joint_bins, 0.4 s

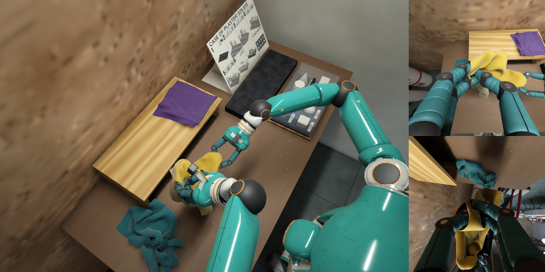R joints 70 70 -54 108 -63 40 38, 495 -76 253, 22 82 -52, -97 11 -24, 0, tips 0 -4 144, 12 1 146, -12 2 146. L joints 144 62 -98 117 -93 73 -8, 485 89 431, 71 0 -71, -5 -100 -5, 0, tips 0 4 145, 12 -8 148, -12 2 144. Torso joints 477. Base. Camera 278 268 1121, 31 -41 -86, -83 -55 -4

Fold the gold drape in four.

145 140 143 134 140 137 143 0 128 128 128 128 128 128 128 128 128 124 143 128 132 131 128 117 0 128 128 128 128 128 128 128 128 128 128 128 128 128
